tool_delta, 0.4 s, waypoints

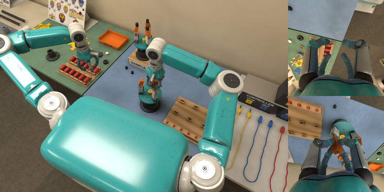R 36 695 551, -1 100 0, -46 -1 89, 17, tips 0 -15 122, 14 0 122, 0 15 122, -15 0 122. L -304 708 683, 0 100 0, 48 0 -88, 44, tips 0 29 123, 29 0 123, 0 -29 123, -29 0 123. Base. Camera 932, -2 82 57, 100 2 0

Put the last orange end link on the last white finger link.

R499497506503500500485t500509495i488499494m500487493r512499494 L501500500500500500501t500500500i500500500m500500500r500500500 B500500500
